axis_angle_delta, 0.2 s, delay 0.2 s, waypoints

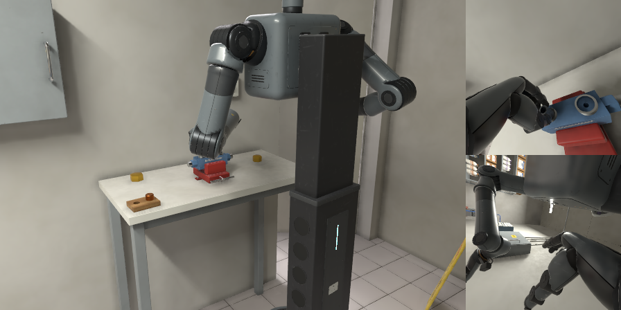R 276 -130 1229, 83 54 -12, -34 66 67, 96, tips 17 -13 122, 29 106 123, 6 107 125, -18 107 121. L 458 86 976, 6 -1 -100, -98 -19 -5, 12, tips 17 -33 123, 25 -63 124, 6 -59 124, -14 -43 56. Base. Camera -834 924 1420, 76 -59 -29, -62 -79 -1

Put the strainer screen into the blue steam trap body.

right position: 0.0 0.0 0.0; rotation: 0.04 -0.99 -0.10 0.2; thumb: 0.0 0.0 0.0
left position: 0.0 -0.1 -0.9; rotation: -0.63 0.67 -0.39 0.6; gripper: 0.0; thumb: 0.2 -1.3 -0.4; index: -0.1 0.9 -0.3; middle: 0.0 0.4 -0.2; ring: 0.0 0.0 0.0
base: 0.0 0.0 0.0
